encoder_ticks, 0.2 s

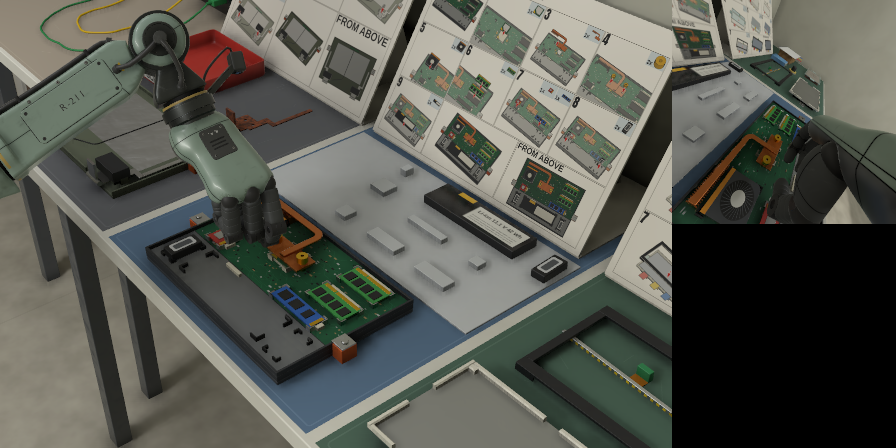R joints -16 -1 112 -37 -101 74, 506 -2 43, 5 3 -100, 37 -93 -1, 15, tips 22 33 129, 23 81 131, 7 52 89, -13 48 79. Torso joints 679. Base. Camera 351 -1024 790, 21 79 -58, 96 -27 -3
1869,2042,3322,1629,894,2894,15,22,33,129,23,81,131,7,52,89,-13,48,79,679,0,0,2048

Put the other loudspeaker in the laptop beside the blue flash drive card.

1920,2093,3258,1644,955,2872,15,23,32,129,23,81,131,7,52,89,-13,48,79,679,0,0,2048
